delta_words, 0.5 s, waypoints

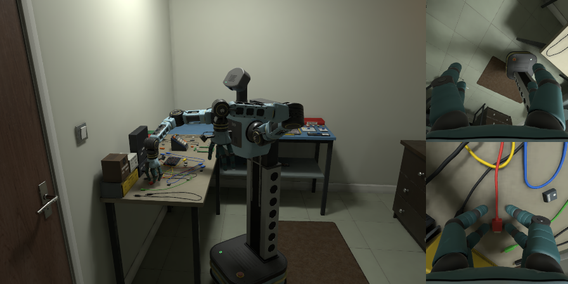R -364 774 1650, 0 100 -1, 74 -1 -67, 28, tips 19 -22 131, 19 22 131, -19 22 131, -19 -22 131. L 26 464 1150, 0 100 0, -46 0 89, 112, tips 19 66 131, 19 -66 131, -19 -66 131, -19 66 131. Base. Camera 1600, 0 31 95, 100 1 0

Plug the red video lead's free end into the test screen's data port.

R down 13 ccw 1 tipleft 1 close 3t500504500i500497500m500497500r500503500 L right 1 tipaway 0 B500500500
